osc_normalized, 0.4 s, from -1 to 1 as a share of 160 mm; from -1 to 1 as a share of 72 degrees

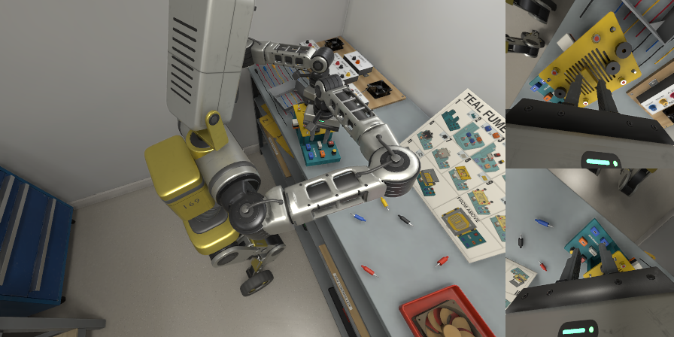R 395 -26 996, 0 0 -100, -63 78 0, 33. L 482 112 974, 0 0 -100, 95 32 0, 28. Base. Camera -1 -421 1640, 18 53 -83, 88 -47 -10

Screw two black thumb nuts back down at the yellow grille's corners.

[0.168, 0.235, -0.086, -0.002, -0.006, 0.211, 0.39, 0.063, 0.101, -0.008, -0.002, -0.004, -0.363, 0.40, 0.000, 0.000, 0.000]
